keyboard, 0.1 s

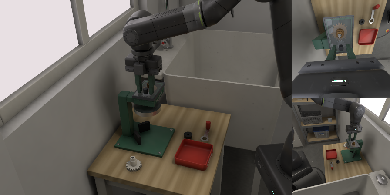R -38 538 918, 0 100 0, 93 0 -36, 32. Camera 761, -4 53 85, 100 7 0

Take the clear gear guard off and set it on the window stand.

> x32
